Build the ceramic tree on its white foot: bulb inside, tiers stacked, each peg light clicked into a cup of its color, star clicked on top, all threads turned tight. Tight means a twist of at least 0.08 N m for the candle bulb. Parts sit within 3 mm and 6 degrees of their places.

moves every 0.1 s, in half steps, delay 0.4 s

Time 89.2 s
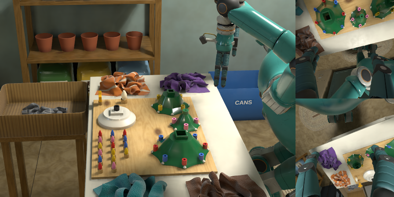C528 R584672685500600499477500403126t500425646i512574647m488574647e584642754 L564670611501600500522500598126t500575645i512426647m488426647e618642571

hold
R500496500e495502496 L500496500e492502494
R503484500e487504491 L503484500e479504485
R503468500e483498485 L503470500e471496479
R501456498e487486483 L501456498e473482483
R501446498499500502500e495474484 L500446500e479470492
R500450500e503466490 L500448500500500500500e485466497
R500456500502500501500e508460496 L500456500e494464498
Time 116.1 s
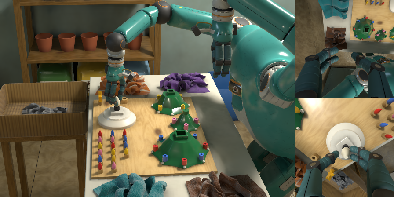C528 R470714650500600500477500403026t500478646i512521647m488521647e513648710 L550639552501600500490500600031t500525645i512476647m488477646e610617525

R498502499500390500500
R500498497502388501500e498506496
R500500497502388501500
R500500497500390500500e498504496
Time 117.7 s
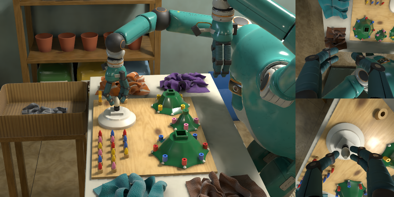C528 R470715649500600500573500569026t500478646i512521647m488521647e512654710 L550639552501600500490500600031t500525645i512476647m488477646e610616525

Rt500506500i500494500m500495500
Rt500501500i500499499m500495500
Rm500495500
Rt500507497i500493497m500496498
Rt500513494i500489496m500493496
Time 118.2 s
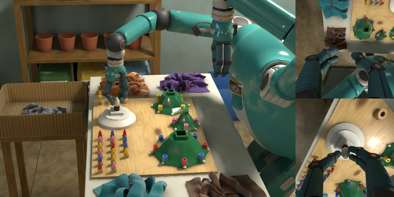C528 R470715649500600500573500569017t500483646i512517647m488517647e512655710 L550639552501600500490500600031t500525645i512476647m488477646e610616525

R500500500500504500500t500514494m500493496
R500500500500524500500t500513495
R499500502500550500500i500490497e501488498
R499500502500580500500m500493498
R499500502500600500500
R500500503500608500500
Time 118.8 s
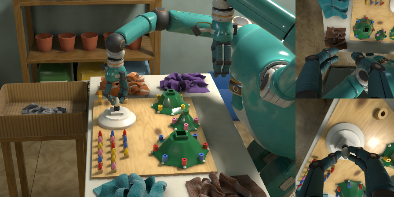C528 R470715649500600500577500563013t500484645i512515647m488514646e512655710 L550639552501600500490500600031t500525645i512476647m488477646e610617525

R500500503500610500500e502492501
R500500503500610500500i500489496m500492497
R500500503500612500500t500514494i500488496m500491497e503488502
R500500503500612500500t500516493i500487495m500490496
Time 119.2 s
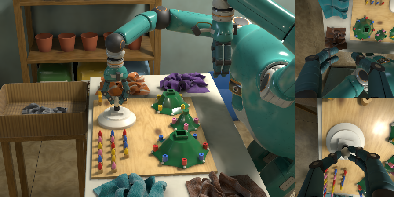C528 R470715649500600500599500511013t500484645i512515647m488514646e512653710 L550639552501600500490500600031t500525645i512476647m488477646e610617525

R500500503500610500500t500517493i500486495m500489496
R502500504500610500500e502488501
R503500502500610500500t500516493
R503500502500612500500
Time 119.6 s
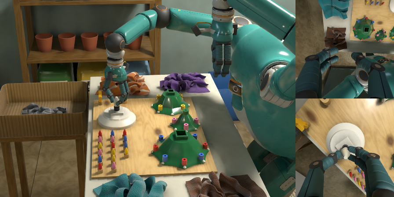C528 R470715649500600500569500428013t500484645i512515647m488514646e513651710 L550639552501600500490500600031t500525645i512476647m488477646e610617525

R503500502500612500500e502490501
R502500501500610500500
R503500500500610500500e504484498 Le502500501
R503500500500612500500
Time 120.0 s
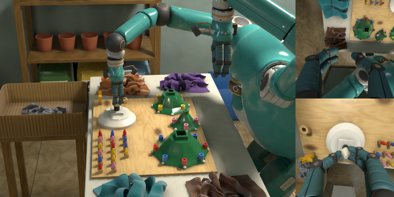C528 R470715650500600500506500400013t500485645i512515647m488514646e513649710 L550639552501600500490500600031t500525645i512476647m488477646e610617525

R503500500500612500500
R503500500500610500500e502486494
R502502501500610500500
R500502500500612500500
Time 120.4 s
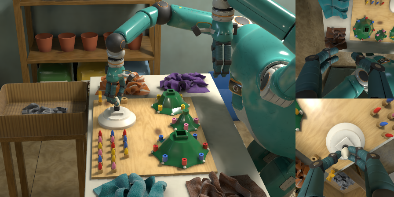C528 R470715650500600500431500428013t500485645i512516647m488514646e514647709 L550639552501600500490500600031t500525645i512476647m488477646e610616525

R500500500500612500500e503484490
R500502500500610500500
R500502500500610500500
R500502500500610500500e503486490
